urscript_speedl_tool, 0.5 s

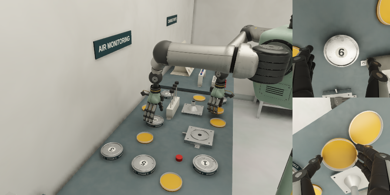R 439 622 1136, 0 100 -1, -70 -1 -71, 84, tips 0 -55 145, 23 42 147, 0 46 147, -23 41 147. L 48 616 1059, 0 100 1, 57 0 82, 126, tips 0 76 145, 23 -74 147, 0 -74 147, -23 -74 147. Base. Camera 681, 0 43 90, 100 1 0

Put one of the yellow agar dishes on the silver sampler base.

speedl(in_tool([0.021, 0.230, -0.024, 0.00, 0.00, 0.00]), a=5) # right
rq_move(114) # right
set_thumb([0.000, 0.000, 0.000]) # right
set_index([0.000, 0.000, 0.000]) # right
set_middle([0.000, 0.000, 0.000]) # right
set_ring([0.000, 0.000, 0.000]) # right
speedl(in_tool([0.001, -0.001, 0.000, 0.00, 0.00, 0.00]), a=5) # left
rq_move(0) # left
set_thumb([0.000, 0.000, 0.000]) # left
set_index([0.000, 0.000, 0.000]) # left
set_middle([0.000, 0.000, 0.000]) # left
set_ring([0.000, 0.000, 0.000]) # left
set_base([0.000, 0.000, 0.000])
